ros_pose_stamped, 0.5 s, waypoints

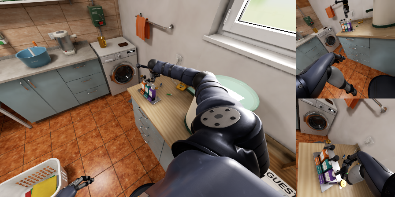R 596 -580 217, 0 0 -100, 56 -83 0, 16, tips 15 31 124, 24 61 125, 6 63 124, -10 43 56, -22 42 51. L 304 119 145, -18 -29 -94, -66 74 -10, 96, tips 15 12 123, 21 -106 124, 4 -106 125, -13 -107 122, -28 -104 102. Base. Head -44 47. Camera 108 -56 776, 49 -47 -73, -69 -72 0
right_pose: {position: {x: 0.5963, y: -0.5796, z: 0.2173}, orientation: {x: -0.956, y: -0.295, z: 0.001, w: 0.002}}
right_gripper: {position: 0.0157}
right_thumb: {thumb_x: 0.0147, thumb_y: 0.0314, thumb_z: 0.1239}
right_index: {index_x: 0.0237, index_y: 0.0614, index_z: 0.1247}
right_middle: {middle_x: 0.0059, middle_y: 0.0628, middle_z: 0.1244}
right_ring: {ring_x: -0.0099, ring_y: 0.0431, ring_z: 0.0559}
right_little: {little_x: -0.0217, little_y: 0.0419, little_z: 0.0509}
left_pose: {position: {x: 0.3042, y: 0.1193, z: 0.1446}, orientation: {x: 0.344, y: -0.923, z: 0.106, w: 0.135}}
left_gripper: {position: 0.0960}
left_thumb: {thumb_x: 0.0150, thumb_y: 0.0120, thumb_z: 0.1231}
left_index: {index_x: 0.0211, index_y: -0.1057, index_z: 0.1242}
left_middle: {middle_x: 0.0040, middle_y: -0.1062, middle_z: 0.1253}
left_ring: {ring_x: -0.0125, ring_y: -0.1069, ring_z: 0.1215}
left_little: {little_x: -0.0281, little_y: -0.1044, little_z: 0.1022}
base: {forward: 0.0000, left: 0.0000, turn_left: 0.000}
head: {pan: -0.766, tilt: 0.821}

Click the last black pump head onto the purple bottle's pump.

right_pose: {position: {x: 0.5965, y: -0.5824, z: 0.2116}, orientation: {x: -0.956, y: -0.292, z: -0.001, w: -0.002}}
right_gripper: {position: 0.0012}
right_thumb: {thumb_x: 0.0168, thumb_y: 0.0491, thumb_z: 0.1183}
right_index: {index_x: 0.0222, index_y: 0.0525, index_z: 0.1219}
right_middle: {middle_x: 0.0056, middle_y: 0.0548, middle_z: 0.1213}
right_ring: {ring_x: -0.0101, ring_y: 0.0433, ring_z: 0.0557}
right_little: {little_x: -0.0210, little_y: 0.0410, little_z: 0.0516}
left_pose: {position: {x: 0.3041, y: 0.1196, z: 0.1447}, orientation: {x: 0.344, y: -0.923, z: 0.106, w: 0.135}}
base: {forward: -0.0001, left: 0.0000, turn_left: 0.001}
